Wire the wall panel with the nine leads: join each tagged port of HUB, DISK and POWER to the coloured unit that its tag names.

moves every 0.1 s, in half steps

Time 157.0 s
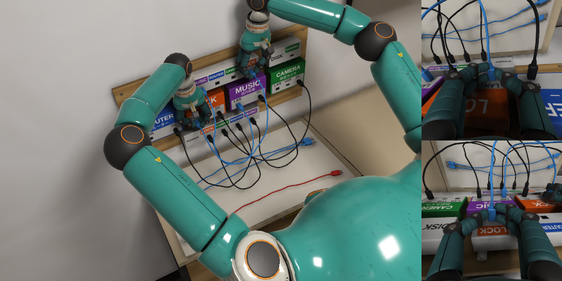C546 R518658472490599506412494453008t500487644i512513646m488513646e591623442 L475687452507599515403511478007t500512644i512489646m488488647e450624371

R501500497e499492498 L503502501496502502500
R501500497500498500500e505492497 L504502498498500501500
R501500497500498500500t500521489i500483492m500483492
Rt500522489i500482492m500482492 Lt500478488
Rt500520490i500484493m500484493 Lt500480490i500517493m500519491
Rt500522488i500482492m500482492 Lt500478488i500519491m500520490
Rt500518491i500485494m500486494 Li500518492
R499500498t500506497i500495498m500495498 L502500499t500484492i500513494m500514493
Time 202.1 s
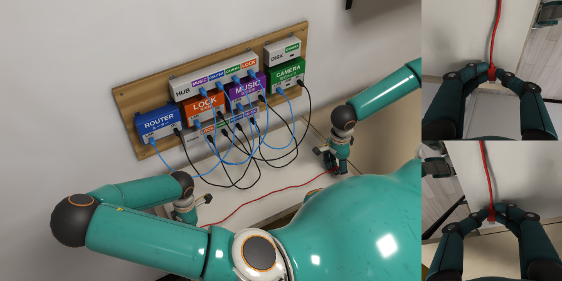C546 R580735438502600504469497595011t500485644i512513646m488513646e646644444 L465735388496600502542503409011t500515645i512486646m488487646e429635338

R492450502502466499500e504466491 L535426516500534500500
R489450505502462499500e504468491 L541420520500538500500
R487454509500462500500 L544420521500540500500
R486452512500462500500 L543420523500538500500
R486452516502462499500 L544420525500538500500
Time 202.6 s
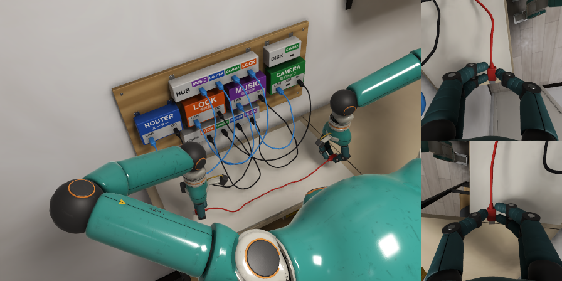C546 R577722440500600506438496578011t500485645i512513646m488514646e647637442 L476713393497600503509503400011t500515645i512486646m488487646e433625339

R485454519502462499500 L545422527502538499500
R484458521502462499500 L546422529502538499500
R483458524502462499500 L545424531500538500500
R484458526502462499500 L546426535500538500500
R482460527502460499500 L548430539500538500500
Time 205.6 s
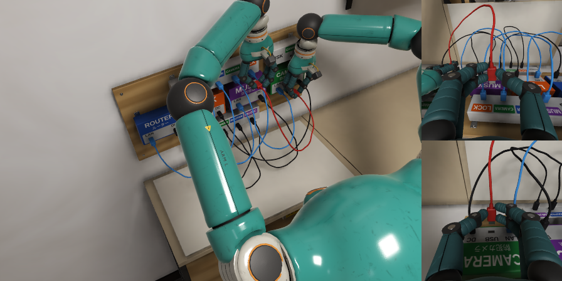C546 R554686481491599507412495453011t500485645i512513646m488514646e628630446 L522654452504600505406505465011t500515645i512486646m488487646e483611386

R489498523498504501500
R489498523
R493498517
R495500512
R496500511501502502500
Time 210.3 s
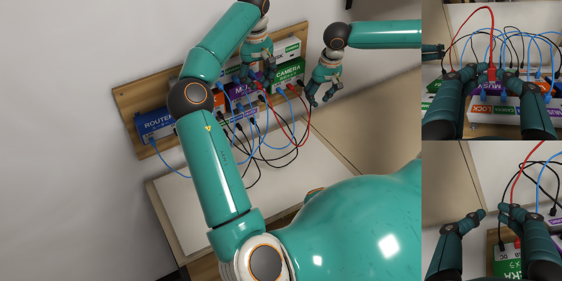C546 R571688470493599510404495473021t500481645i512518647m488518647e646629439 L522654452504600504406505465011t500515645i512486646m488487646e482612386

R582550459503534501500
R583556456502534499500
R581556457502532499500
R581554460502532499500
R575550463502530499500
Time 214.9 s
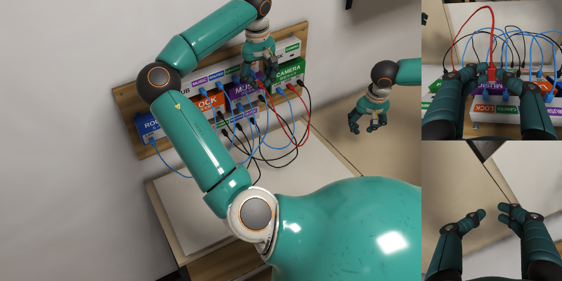C546 R603709454498599514402496518021t500480645i512519647m488519647e669635411 L524654452504600505406505466011t500515645i512486646m488487646e466611401

R467500510500494500500 L469500487498492501500 B500500480
R467500510500492500500 L471500487500492500500 B500500481
R469500509502492499500 L471500490500494500500 B500500481
R473500509502494499500 L472500489500494500500 B500500482
R475500508501494502500 L475500490500494500500 B500500484
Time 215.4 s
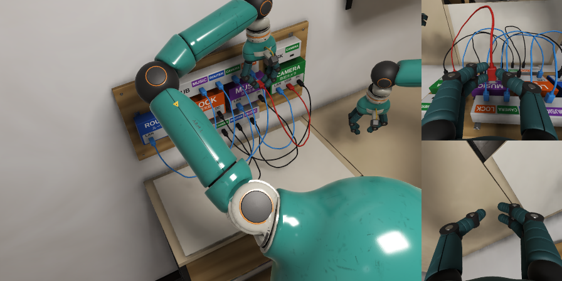C546 R604709454499599515402496518021t500480645i512519647m488519647e668635408 L524654452503600505406505466011t500515645i512486646m488487646e464612404

R477500507501494502500 L476500492500494500500 B500500486
R479500506500494500500 L479500493500494500500 B500500487
R479500506 L481500494 B500500488
R480500505500496500500 L483500493500496500500e488496486 B500500489
R487500504 L484500495 B500500490
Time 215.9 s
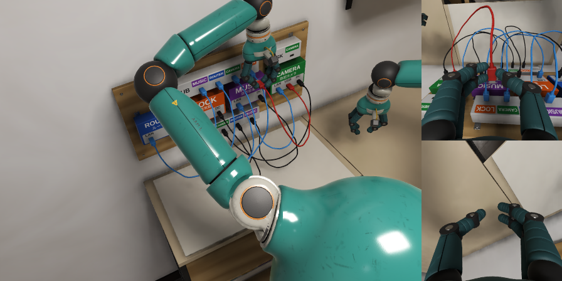C546 R604709454498599515402496518021t500480645i512519647m488519647e668636406 L524654452503600505406505466011t500515645i512486646m488487646e463613406

R488500504500498500500 L488498495500498500500 B500500492
R490500503500498500500 L492500497500498500500 B500500494
R493500504500498500500 L493500499 B500500496
R495500503500498500500 L495500498500498500500 B500500497
hold
hold
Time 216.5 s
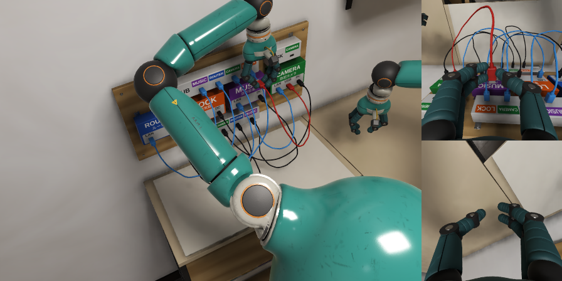C546 R604709454498599515402496518021t500480645i512519647m488519647e667636405 L524654452504600505406505467011t500515645i512486646m488487646e463613407

L504500503
R500500500 L521502510
L541506520
L569508535
L588510546
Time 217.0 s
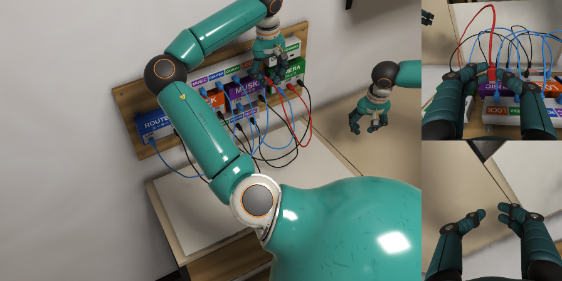C546 R604709454499599515402496518021t500480645i512519647m488519647e667636406 L533655457504600505406505467011t500515645i512486646m488487646e470612412

L595512551500498500500e590492547
L592514555e595496542
L584512561t500485494m500511496e597506541
L573510566t500483493i500513495m500512495e593512534
L545508567t500481491i500515494m500514494
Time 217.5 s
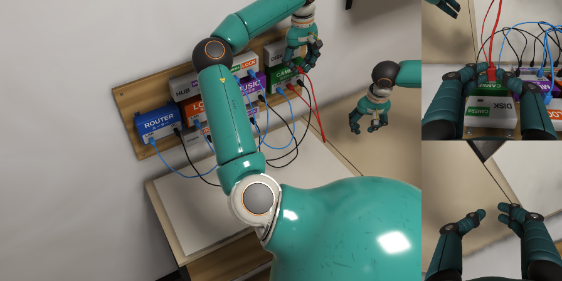C546 R604708454499599515402496518021t500480645i512519647m488519647e667636405 L556658472503600504406504466011t500515645i512486646m488487646e496612423

L516508559t500481491m500515494
L497504539t500483493i500514495m500513495
L496500520t500485494i500512495m500511496
L496498506t500487495i500511496m500510496
hold
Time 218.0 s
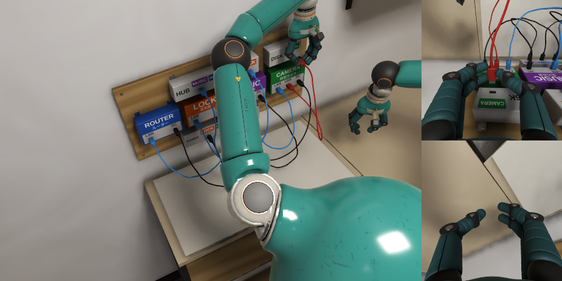C546 R604709454499599515402496518021t500480645i512519647m488519647e667636406 L558659481503600504406505466011t500515645i512486646m488487646e504615427

L500500500
hold
hold
hold
hold
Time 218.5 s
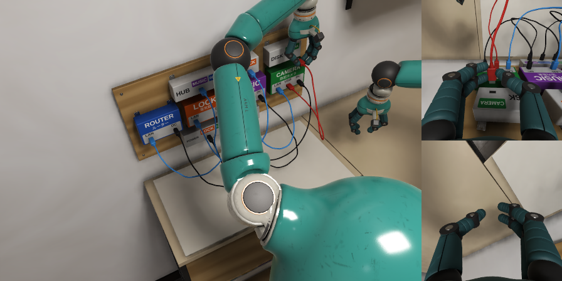C546 R604709454498599515402496518021t500480645i512519647m488519647e667636406 L558659481503600505406505466011t500515645i512486646m488487646e504615426

L496498509497500499500
L491498518496500500500
L490498521496502502500
L490498521496502502500
L492498515
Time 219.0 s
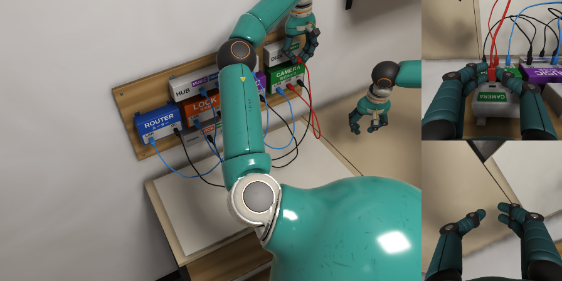C546 R604709454499599515402496518021t500480645i512519647m488519647e667636406 L556659485503600502406503467011t500515645i512486646m488487646e508617428

L493500513
L494502510503500501500
L493502508
L489502510501498502500t500484493i500511496m500513495
L489502510t500483491i500513495m500515494
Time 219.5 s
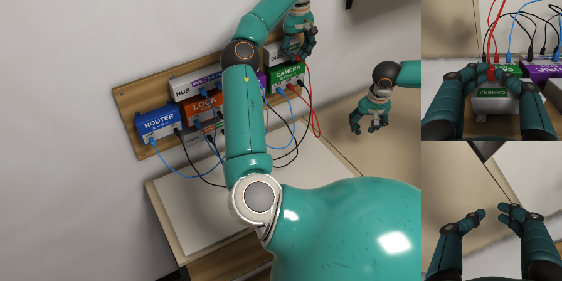C546 R604709453498599515402496518021t500480645i512519647m488519647e667636405 L555659487503600502406503467009t500513645i512487646m488486646e509618428

Lt500481490i500514494m500517493
Li500515494
hold
hold
hold
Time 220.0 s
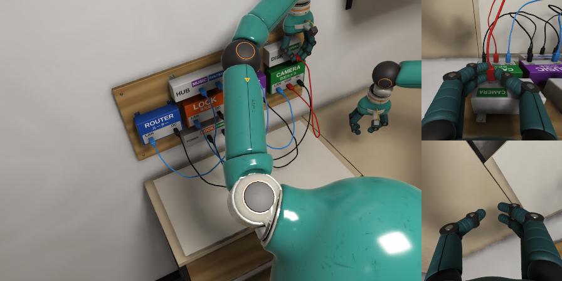C546 R604709453498599515402496518021t500480645i512519647m488519647e667636406 L555659487503600502406503467009t500512644i512487646m488486647e510618428

L488502508
L487502509504502500500t500474485i500521490m500524489
L481504512510512497500t500472483i500523489m500526488
L479504512512516496500
L479504515508512498500m500526487
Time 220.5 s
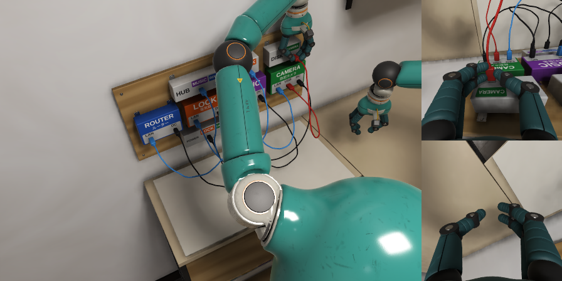C546 R604708453498599515402496518021t500480645i512519647m488519647e667636405 L554659487505600506403507477008t500511644i512487646m488485647e505618428

L478504522506504499500
L474504529505498502500
L476504523
hold
L480504519
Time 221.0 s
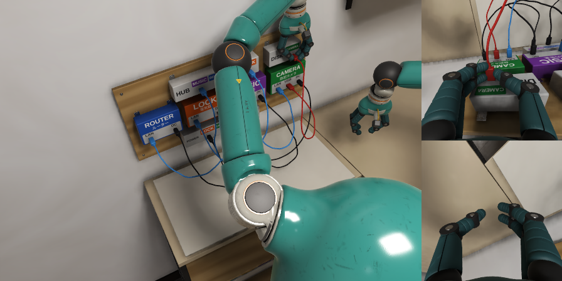C546 R604708453498599515402495518021t500480645i512519647m488519647e667636405 L554659488506600507402507479008t500511644i512486646m488485647e504618428

L490502512502498499500
L496500504500500500500e503492496
L502498499500500500500
L503498496500500500500
L503496496
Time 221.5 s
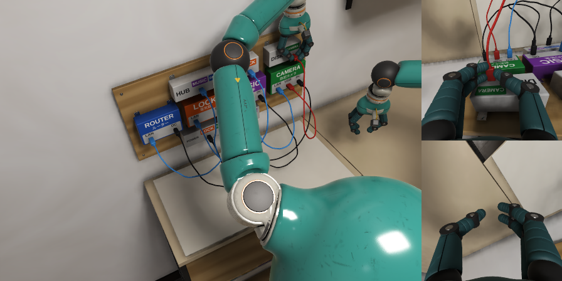C546 R604709454498599515402496518021t500480645i512519647m488519647e667636406 L554659488507600507402508479008t500511644i512487646m488485647e503617428

Lt500476486i500521491m500524489
Lt500473483i500523489m500526487
hold
hold
R499500503t500498500i500501500m500501500 L502498499t500474484i500522489
R496498506500498500500 Lt500482491i500515494m500518492
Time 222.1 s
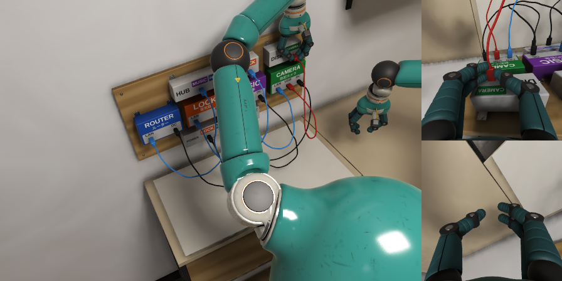C546 R604709454499599515402496518021t500480646i512519647m488519647e667636406 L554659488506600506402508479008t500511644i512487646m488486647e504617428

R496498506 L499498498t500498498i500502498m500504497
Ri500501500 L499496498t500509502i500494501m500495500
L502486490t500510502i500492501m500494500
L505474478t500510501i500492501m500495500
L508470454t500505501i500496501
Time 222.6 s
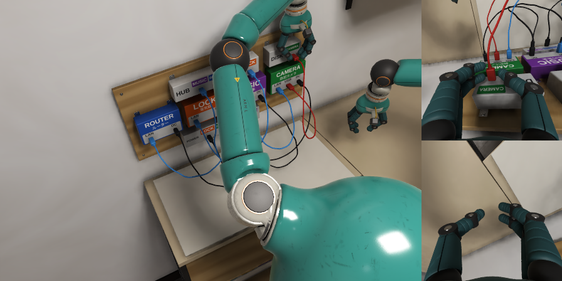C546 R603708455498599515402496517024t500479646i512520647m488520647e667637406 L554656486507600507402508480023t500521646i512481646m488480647e503616427

L505472433500498500500t500501500i500499500m500499500
L477480422501496502500t500499500e430472468
L449490420501492502500i500501500e411476460
L431496420501490502500m500501500e403484454
L425498421499490503500e408494454
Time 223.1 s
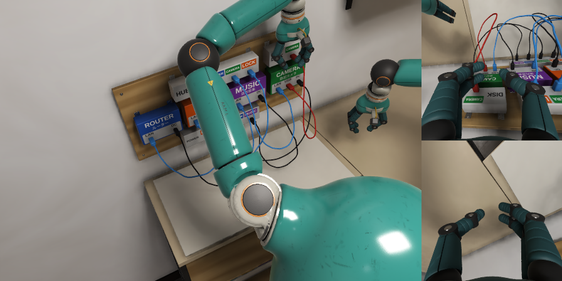C546 R603708455498599515402496517024t500479646i512520647m488520647e667637406 L548651468505599509403507476025t500522646i512480647m488479647e484609418

L425498421499492503500e409498447
L427496420501492502500
L427498420501490502500
L425496421501490502500
L426496423501490502500
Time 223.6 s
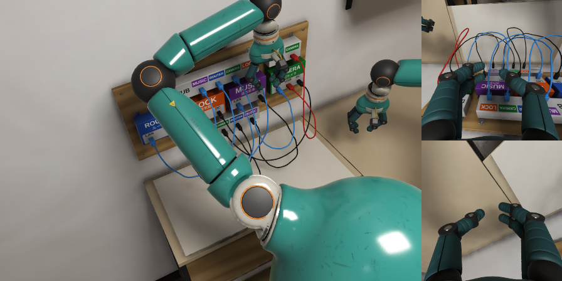C546 R603708455498599515402496517024t500479646i512520647m488520647e667636406 L526650445503599511406507466024t500522646i512480647m488480647e460611403

L426496423499490503500
L425496421499492503500
L425498421501492502500
L428498422501490502500
L432498427499490503500
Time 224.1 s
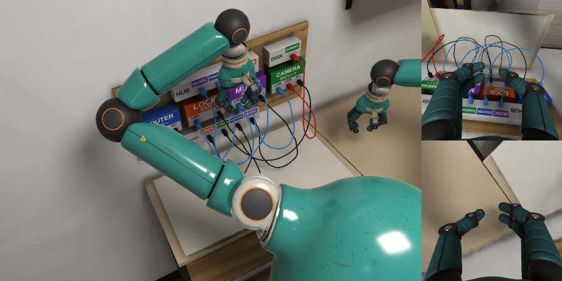C546 R603708455498599515402496517024t500479646i512520647m488520647e667636406 L505649424501599513409506458024t500522646i512480647m488480647e443621385

L453498450499494503500
L477498476
L490498489
L491498491499498503500
L490500489
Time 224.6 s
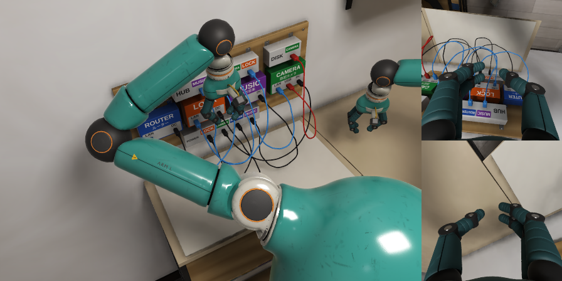C546 R603708455498599515402496518024t500479646i512520647m488520647e667636406 L498649416499599513411505455024t500522646i512480647m488480647e438626379

L490500489500498500500
L488500490
L488498488
L489498487500498500500
L490500489
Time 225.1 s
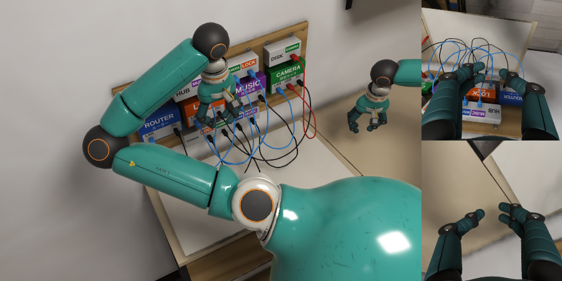C546 R603708455498599515402496517024t500479646i512520647m488520647e667636406 L495649413499599513411505454024t500522646i512480647m488480647e436628377

L490500489
L488500490500498500500
L488500488
L487500487501498502500e497504477
L484498481e496496462
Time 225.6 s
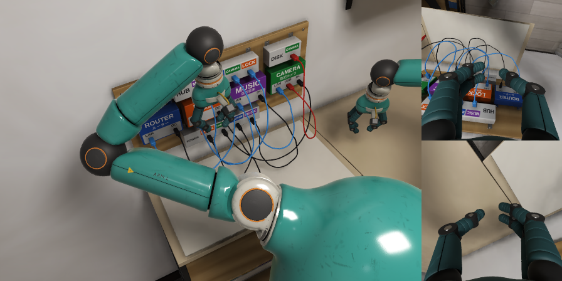C546 R603708455498599515402496517024t500479646i512520647m488520647e666636406 L491648409499599514412505453024t500522646i512480647m488480647e435630374

L479500475501498502500e496496446
L472498467502496504500e494496434
R498496501500500500500 L470490461
L471494465502496504500
L479500477
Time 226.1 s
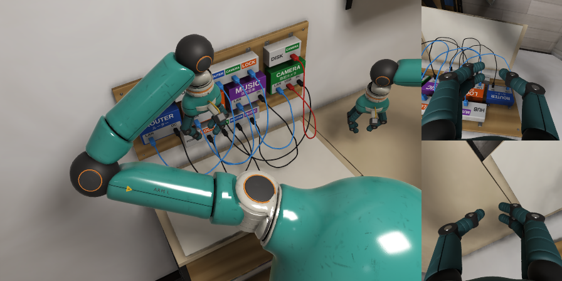C546 R603708455498599514402496517024t500479646i512520647m488520647e666636406 L485648403497599515413505451024t500522646i512480647m488480647e433630360

L485500487e500500464
R501500502 L492500493
hold
hold
hold
hold
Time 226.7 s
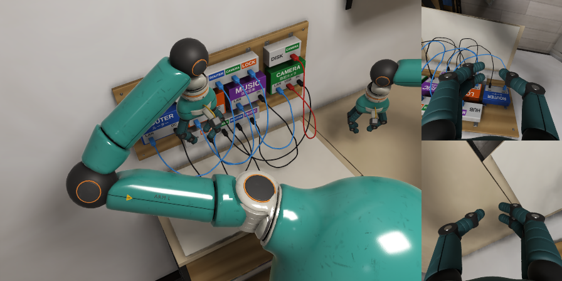C546 R603708455498599514402496517024t500479646i512520647m488520647e666637406 L483648401497599515413505450024t500522646i512480647m488480647e433630355

hold
L500500500500498500500
hold
hold
hold
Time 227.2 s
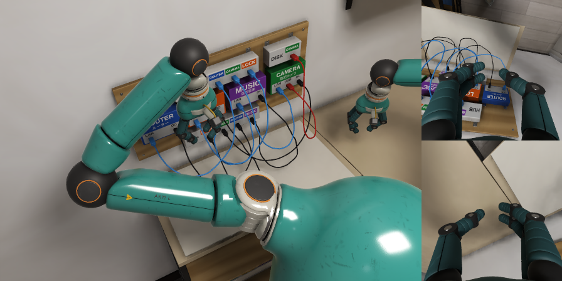C546 R603708455498599514402496517024t500479646i512520647m488520647e666637406 L483648401497599515414505450024t500522646i512480647m488480647e433630355

hold
hold
hold
hold
hold
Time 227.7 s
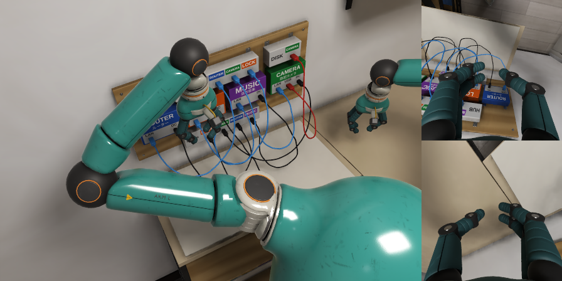C546 R603708455498599514402496517024t500479646i512520647m488520647e666637406 L483648401497599514414505450024t500522646i512480647m488480647e433630355

done
